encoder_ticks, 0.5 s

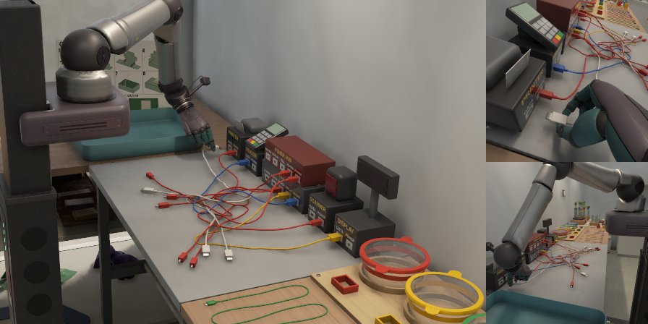R joints -38 79 19 67 117 -74 8, 514 295 39, 42 -3 -91, -6 -100 0, 5, tips 15 34 124, 15 62 125, 7 45 63, -10 43 57, -22 42 51. Torso joints 810. Base. Camera -309 -1652 799, 41 84 -36, 91 -42 4
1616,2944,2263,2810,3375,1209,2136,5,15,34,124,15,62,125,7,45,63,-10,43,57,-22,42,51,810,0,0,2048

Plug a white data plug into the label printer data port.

1621,2964,2261,2770,3374,1204,2117,0,16,40,123,16,55,123,7,45,63,-10,43,56,-21,42,52,810,0,0,2048
